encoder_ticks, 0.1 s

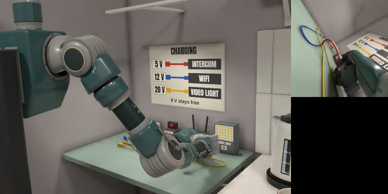R joints 8 32 3 70 115 -53 -116, 580 -296 23, 68 27 -68, 34 71 61, 13, tips 17 27 107, 17 67 108, 7 43 71, -10 41 63, -22 39 57. Torso joints 852. Base. Camera -595 -589 455, 92 36 -17, 35 -93 -5
2135,2417,2081,2841,3358,1440,727,13,17,27,107,17,67,108,7,43,71,-10,41,63,-22,39,57,852,0,0,2048

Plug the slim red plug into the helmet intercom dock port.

2130,2425,2083,2860,3356,1444,745,15,17,26,107,18,68,108,7,43,73,-10,41,65,-22,39,59,852,0,0,2048
